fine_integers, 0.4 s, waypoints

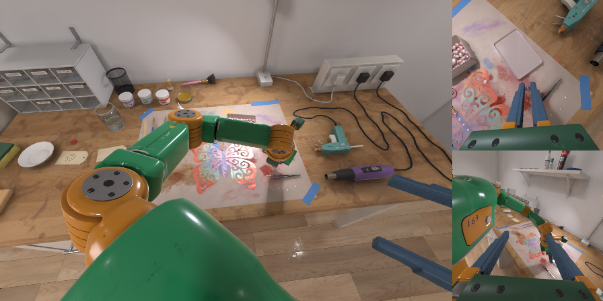R 285 -80 323, -6 97 -22, 99 8 7, 80. L 456 105 41, 42 2 -91, 6 -100 0, 11. Camera 110 43 546, 44 36 -83, 63 -78 0
28525,-7961,32278,-12790,-14639,-11005,8000,45564,10483,4069,-30588,-989,-6679,1143

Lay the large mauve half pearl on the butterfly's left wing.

28468,-7831,32299,-12807,-14664,-11009,8000,38920,24038,4774,-29455,-5582,-6365,1003
